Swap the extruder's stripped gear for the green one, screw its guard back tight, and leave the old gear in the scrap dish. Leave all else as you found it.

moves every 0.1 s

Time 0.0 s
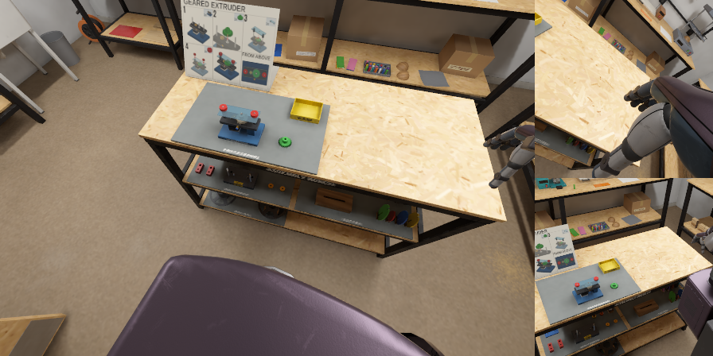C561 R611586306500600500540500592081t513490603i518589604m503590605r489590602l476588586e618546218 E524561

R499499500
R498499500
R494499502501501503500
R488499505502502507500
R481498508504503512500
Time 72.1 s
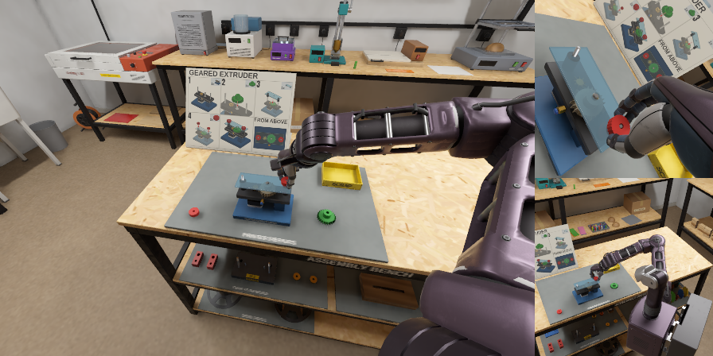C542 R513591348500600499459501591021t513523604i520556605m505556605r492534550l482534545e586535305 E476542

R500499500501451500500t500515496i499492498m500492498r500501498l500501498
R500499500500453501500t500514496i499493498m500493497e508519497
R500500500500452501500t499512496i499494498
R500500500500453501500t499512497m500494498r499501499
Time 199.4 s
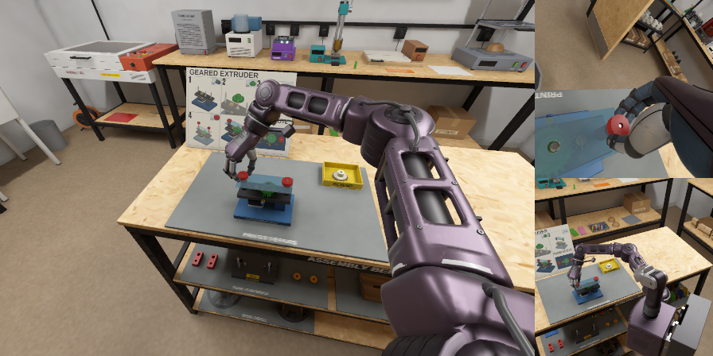C542 R485590353500600500412501453020t513523604i520556605m504556604r492534552l483533547e552545324 E476542

R500499499500547500500m500488496r500500498
R500499499500550500500m500489496r500500498l500500498e531480486
R499499499500549500500t502523492i498487496r500500498l500500498
R499499499500544501500t502522492m500490496r500500498
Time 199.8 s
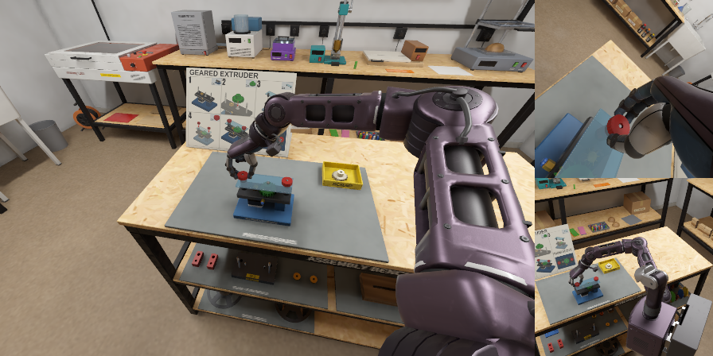C542 R485590353501600500403501524021t513523604i520556605m504556605r492534550l482534545e564537319 E476542

R499499499500541501500t502520494i499489497m500491497r500500498l500500498
R499500499500540500500t501518494i499491497m500492497e497484496
R499500499500540499500t501516495m500493497r499501499l500501499e497501502
R500500499500543500500t502514496i499493498m500494498l500501499e491504505
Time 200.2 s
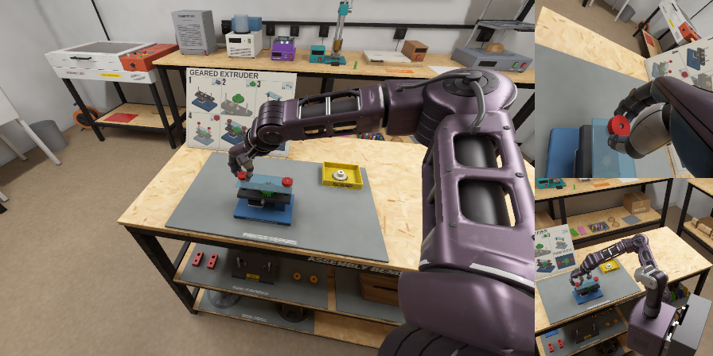C542 R485590353500600500434501575021t511523604i520556605m505556605r492535548l482534543e564531317 E476542

R500499500500548500500t503515496i499492498m500492497r500501499
R499499499500551500500t503520494i498489497m500490497r500501499
R499500499500551500500t502521493i498488497m500489496r500501499e458482504
R499500499500551499500t502522492i498487496m500488496e447468497
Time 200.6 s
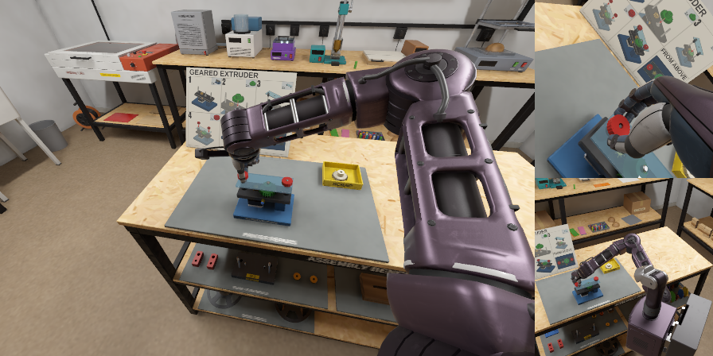C542 R485590353500600499503501600021t512523604i520556605m505556605r492536547l482535543e552526319 E476542

R499500499500552499500t503522493m500489497e438463490
R500500499500551499500t503520494i498489497m500490497e436468484
R501499499500552499500t503519494e439480483
R500499499501540500500t501510498i499495499m500495499e458494490
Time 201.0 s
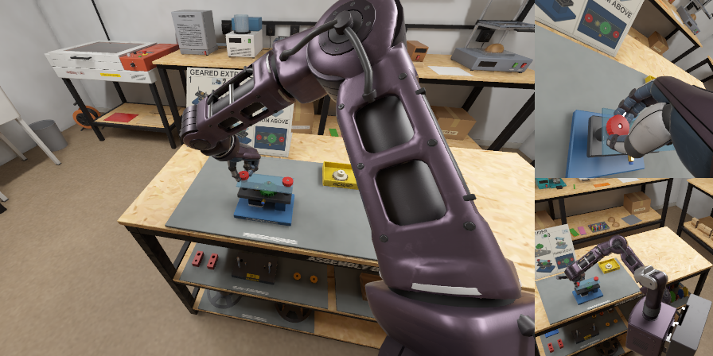C542 R486590353500600499571500570021t512522604i520556605m505555605r492536547l482535543e526513313 E476542

R499499499501519500500t499501500i501500500m500501500
R500500499500493500500t499498500i500502500m500502500
R500500499500468500500t500497500i500504500m500504500
R500499498500453500500t500497500i500505500m500505500
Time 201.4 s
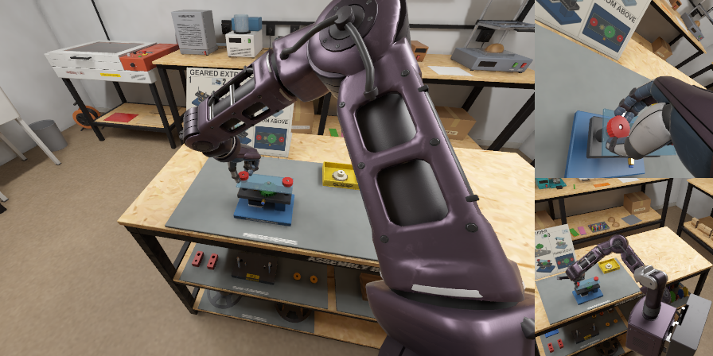C542 R486590354500600500554500584027t512519605i520558605m505559606r492536547l482535543e526512312 E476542

R500500498499449500500i500503500e553509509
R499500498500448500500r500499501l500500501e565529516
R499499499500448501500t501499500i500501500r500498503l501498502e566541514
R500499500500449501500r500499505l500498504
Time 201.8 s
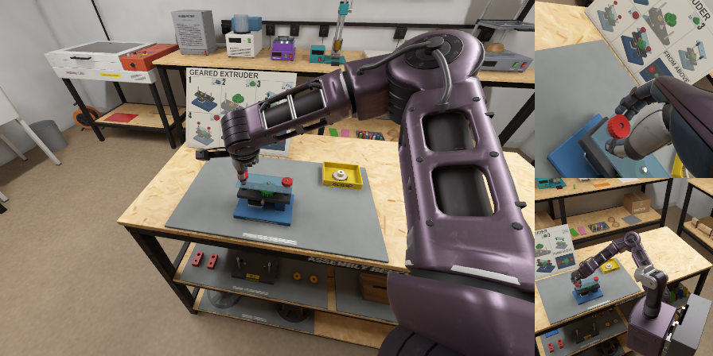C542 R485590353501600499480501598032t512517605i520561605m505562605r492534549l482534544e550521317 E476542

R500499499501448501500l500499503e546528499
R499498498501450501500r500500502l500500502e536526498
R500499500500454501500r500500502l500500501
R500499500500456501500l500500501
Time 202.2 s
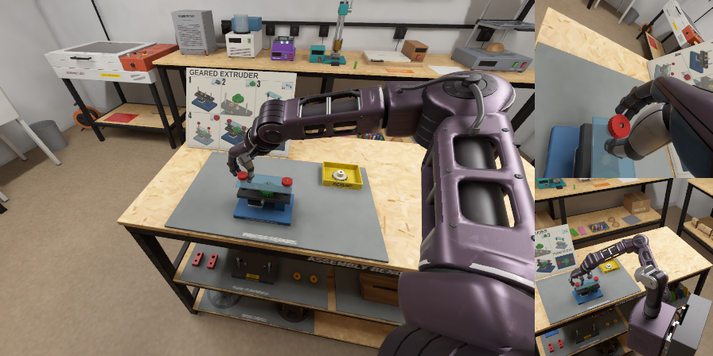C542 R485590353501600500421501561032t512517605i520561605m505562605r492534552l482533547e565531317 E476542

R499499500500457501500r500500502l500500501
R499499500500458501500r500500502l500500501
R499500500500455501500l501500501
R500500500500451500500l501500501
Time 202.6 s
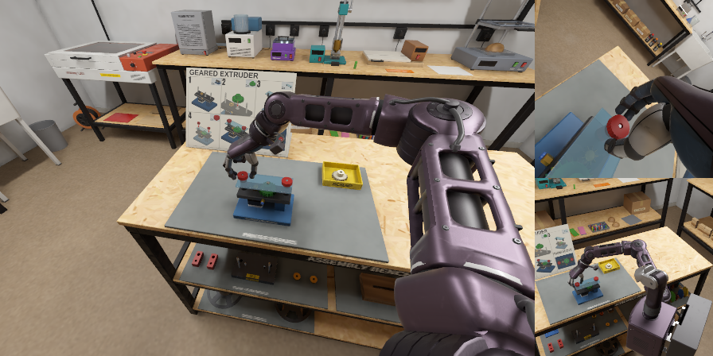C542 R485590353501600500400501499032t512517605i520561605m505562605r492534554l482533548e564541319 E476542

R499500499500449500500r500500501l500500501
R499500498500449501500t500503500i500497500m500497500l500500502e461510513
R499500498500464501500t500506500i500495500m500495500
R499499498501484500500m500495500e485497503
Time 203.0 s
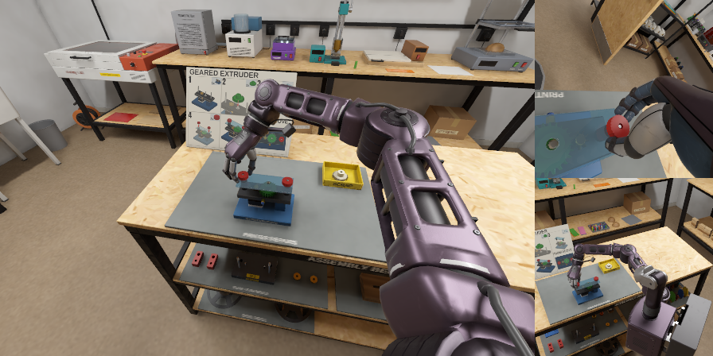C542 R485590353499600499419499441026t512520605i520558605m505558605r492534555l482533550e551546324 E476542

Rt500503500i499499500m500499500
Rt501510497i499497499m500497498r500500499l500500499
Rt502520493i498491497m500492496r500500497l500500498
Rt503527489i498487496m500487495l501500498
Rl501500498
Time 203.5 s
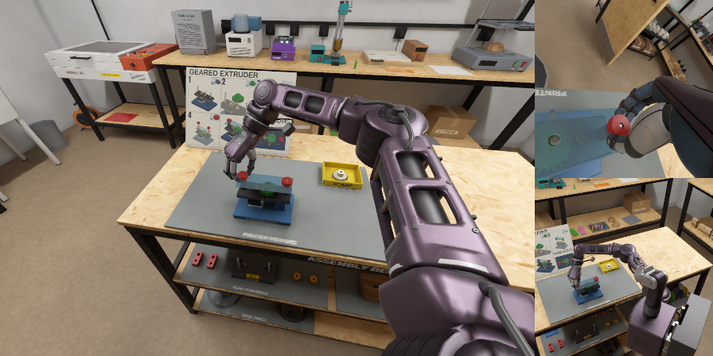C542 R485590353500600500420500440021t513523604i519556605m506557604r492534553l482533548e550545324 E476542

R499499499500515499500t503526490i499487496m499487495r500500498l501501498
R499499499500536499500r500500498e531491491
R500499499501548500500t502526490m499488495r500500498l500500498
R500499499501551500500t502525491i498488497m500489496r500500498l500500498
